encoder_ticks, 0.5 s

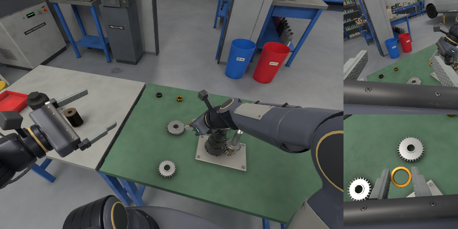R joints -54 33 -35 110 54 27 98, 459 51 178, 32 53 -78, 86 -51 0, 35. L joints 29 -43 -23 136 63 68 54, 277 279 393, 89 -45 -7, -45 -84 -30, 110. Torso joints 539. Base. Camera 46 21 700, 64 17 -75, 26 -97 0
1436,2425,1648,3305,2662,2360,3168,35,2378,1558,1784,3594,2761,2826,2659,110,539,0,0,2048

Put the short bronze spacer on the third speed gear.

1447,2276,1497,3312,2495,2484,3214,0,2378,1558,1785,3594,2761,2826,2660,110,539,0,0,2048
